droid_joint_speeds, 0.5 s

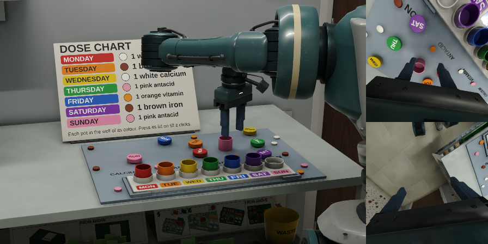R joints 95 40 -84 114 -83 96 -105, 396 -129 239, 0 0 -100, 0 100 0, 110. L joints 76 60 -89 98 -98 79 -90, 461 321 83, 1 -1 -100, -79 61 -1, 54. Torso joints 413. Base. Camera -1117 333 641, 94 7 -32, 8 -100 1

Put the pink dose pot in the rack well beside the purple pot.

[0.00, 0.00, 0.00, 0.00, 0.00, 0.00, 0.00, 0.00, -0.03, -0.15, 0.01, -0.37, 0.02, -0.04, -0.22, 0.51, 0.000, 0.000, 0.000, 0.000]
